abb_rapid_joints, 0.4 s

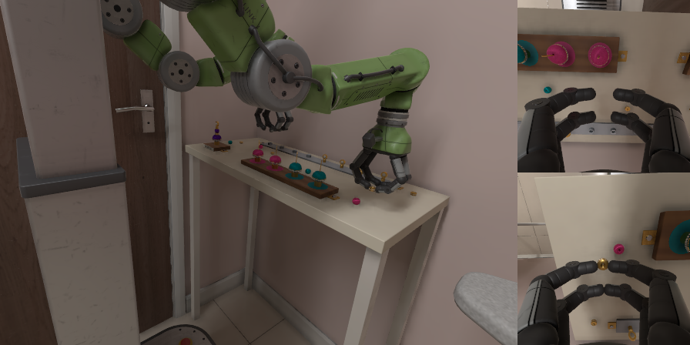R joints 13 -24 57 69 135 127 33, 430 -277 39, 0 0 -100, 1 100 0, 12, tips 19 -15 130, 18 13 131, -18 7 130, -18 -7 130. L joints -15 -15 52 78 117 151 42, 447 101 104, 0 0 -100, 1 100 0, 21, tips 18 19 130, 18 -18 130, -18 -18 130, -18 18 130. Torso joints 835. Base. Camera -159 -523 257, 63 70 -32, 76 -65 7
T_ROB_R: MoveAbsJ [12.6,-24.4,56.7,69.4,134.5,127.2,32.7], vmax, fine, tool0;
T_ROB_R: g_MoveTo 11.9;
T_ROB_R: Set_thumb [18.6,-14.7,130.4];
T_ROB_R: Set_index [18.4,13.2,130.6];
T_ROB_R: Set_middle [-18.4,7.3,129.8];
T_ROB_R: Set_ring [-18.4,-7.2,129.8];
T_ROB_L: MoveAbsJ [-14.8,-15.5,51.7,77.9,117.3,151.0,41.8], vmax, fine, tool0;
T_ROB_L: g_MoveTo 21.2;
T_ROB_L: Set_thumb [18.5,19.0,130.5];
T_ROB_L: Set_index [18.4,-18.2,130.2];
T_ROB_L: Set_middle [-18.4,-18.2,130.1];
T_ROB_L: Set_ring [-18.4,18.0,130.4];
Set_torso [834.9];
Set_base [0.0,0.0,0.0];

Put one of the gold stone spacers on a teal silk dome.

T_ROB_R: MoveAbsJ [-0.3,-30.1,64.1,74.3,127.0,138.8,37.7], vmax, fine, tool0;
T_ROB_R: g_MoveTo 10.1;
T_ROB_R: Set_thumb [18.6,-13.9,130.2];
T_ROB_R: Set_index [18.4,12.4,130.2];
T_ROB_R: Set_middle [-18.4,6.5,129.5];
T_ROB_R: Set_ring [-18.4,-6.5,129.5];
T_ROB_L: MoveAbsJ [-14.8,-15.5,51.7,78.0,117.3,151.1,41.8], vmax, fine, tool0;
T_ROB_L: g_MoveTo 21.4;
T_ROB_L: Set_thumb [18.5,18.5,129.7];
T_ROB_L: Set_index [18.4,-18.5,130.3];
T_ROB_L: Set_middle [-18.4,-18.5,130.3];
T_ROB_L: Set_ring [-18.4,18.3,130.5];
